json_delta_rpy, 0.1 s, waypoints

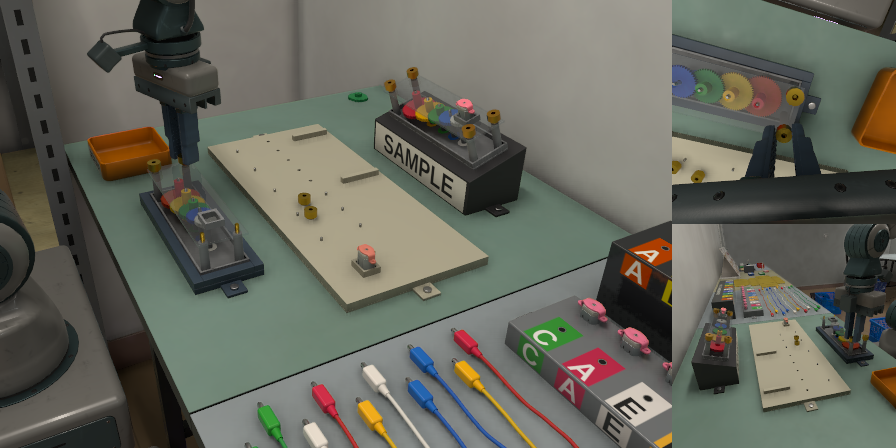R 323 88 893, 0 0 -100, -34 94 0, 16. Camera 112 -695 1275, 41 74 -53, 88 -48 1

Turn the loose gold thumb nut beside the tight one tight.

{"arm": {"position": {"x": 0.0, "y": 0.4, "z": 0.5}, "rotation": {"roll": 0.0, "pitch": 0.0, "yaw": -18.7}, "grip": 0.08}}
